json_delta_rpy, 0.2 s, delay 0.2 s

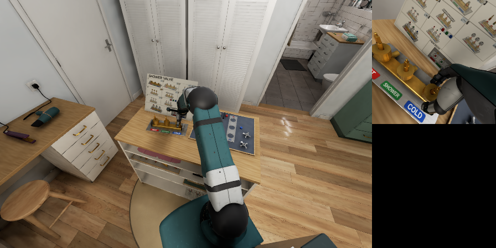R 676 -62 60, -15 27 -95, 86 -45 -26, 51, tips 15 14 124, 24 80 126, 6 80 125. Base. Head -21 46. Camera -10 144 774, 66 -25 -71, -37 -93 -1

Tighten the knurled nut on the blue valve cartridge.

{"arm": {"position": {"x": 0.0, "y": 0.7, "z": 0.3}, "rotation": {"roll": -4.2, "pitch": 1.3, "yaw": 11.0}}}
